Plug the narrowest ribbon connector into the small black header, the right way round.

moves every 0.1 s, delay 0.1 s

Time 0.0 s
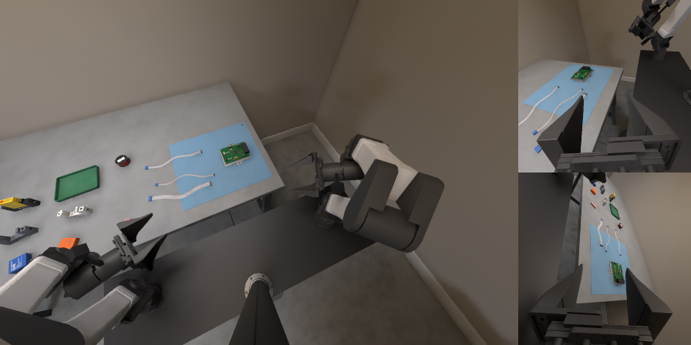C562 R523622309409541511482440578075 L431621275568529568571500429075

hold
R501501500502497499500
R502505503510487494500
R505513512524469487500
R503524529541449481500
R488537554556433481500
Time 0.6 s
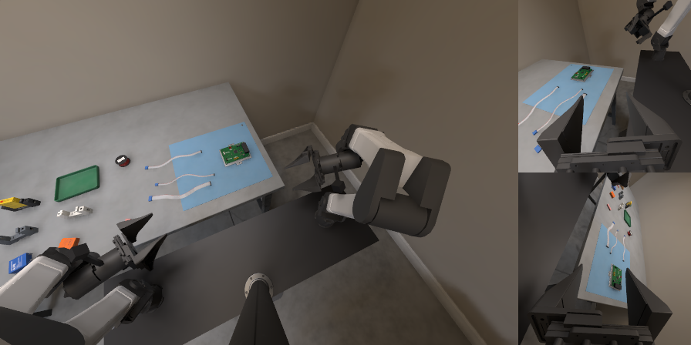C562 R524625311414550495456429555075 L431621276568529568571500429075

R456547578567422485500
R411551587570418493500
R367548571567420500500
R345540535557430506500
R358529498543445508500
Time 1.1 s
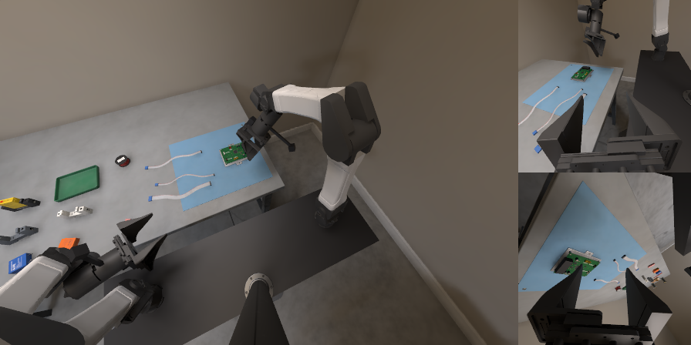C562 R494645346446582482463458417075 L431621275568529568571500429075

R398519481528463506500
R447511482513481502500
R484506494504494500500
R498504503
hold
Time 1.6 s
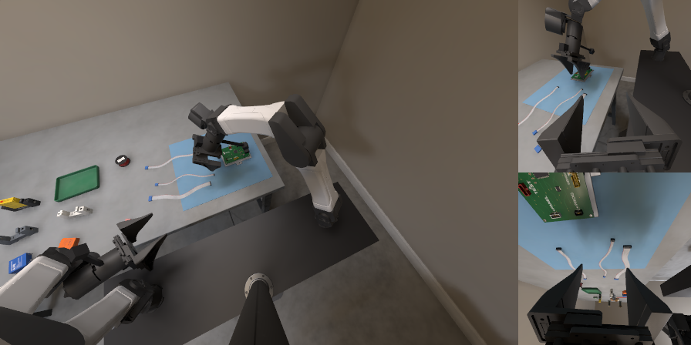C562 R451652344446583489519500402075 L431621275567529568571500429075

R500504503500500499460
R500503504501500499460
R500503504501500499463
hold
R500502503500501500500
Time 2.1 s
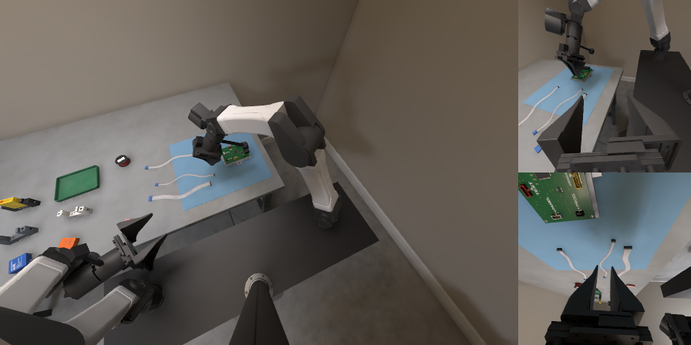C562 R451653344446584489519500402022 L431621275568529568571500429075

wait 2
R498515496499499500500
R496527491499497500500
R497531491499497500500
R499526491499497500500
R499520492499497500500
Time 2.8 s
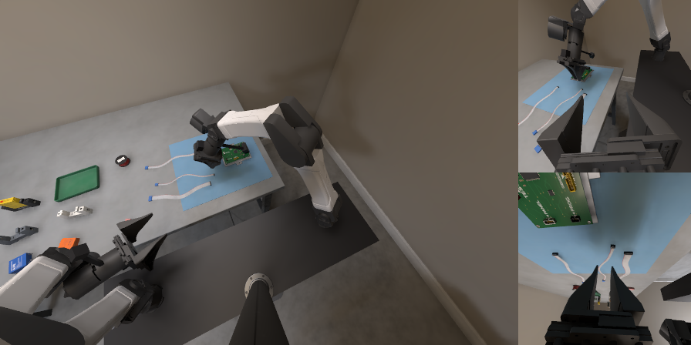C562 R450659342446583488521500402022 L431621275568529568571500429075

R500518493
R500516494
R501514495499500498500
R501512496
R501510497
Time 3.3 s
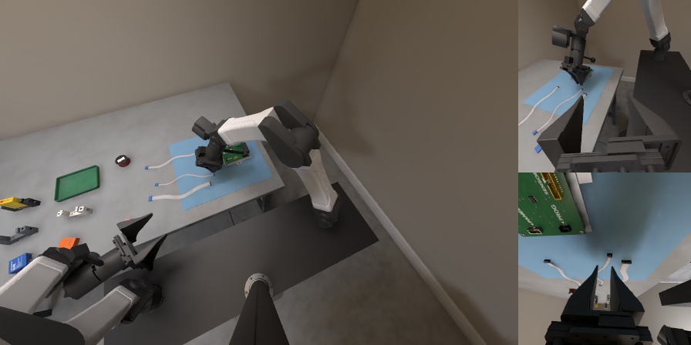C562 R449664340446583487523500403022 L431621275568529568571500429075

R501509497
hold
R501508497499500499500
hold
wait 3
R501511495
